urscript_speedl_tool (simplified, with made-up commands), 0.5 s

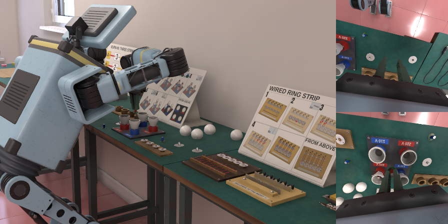R -143 483 2073, 9 99 11, -78 0 62, 9. L -337 469 2260, 0 100 0, -54 0 84, 28. Base. Camera 603, 0 24 97, 100 -1 0

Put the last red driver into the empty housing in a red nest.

right: speedl(in_tool([0.030, 0.104, 0.018, 0.08, 0.01, 0.59]), a=5)
right: rq_move(255)
left: speedl(in_tool([0.000, 0.000, 0.000, 0.00, 0.00, 0.00]), a=5)
left: rq_move(190)
set_base([0.000, 0.000, 0.000])
